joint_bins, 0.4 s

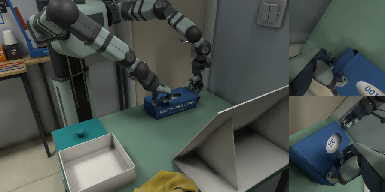R joints 113 23 36 97 6 -5 -71, 526 -63 51, 0 1 -100, 52 86 1, 14, tips 14 21 90, 14 58 91, 6 36 62, -8 34 56. L joints 100 6 41 50 50 -47 25, 577 102 47, -37 -64 -67, -33 -58 74, 15, tips 14 -21 91, 14 -61 91, 5 -36 62, -8 -34 56. Torso joints 713. Base. Camera 895 -732 516, -49 72 -48, 84 55 -4

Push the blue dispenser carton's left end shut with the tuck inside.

128 128 128 128 128 128 128 49 128 128 128 128 128 128 128 128 128 128 128 128 130 129 133 136 130 134 132 43 128 128 128 128 130 129 128 128 128 128 128 128 128 128 128 128
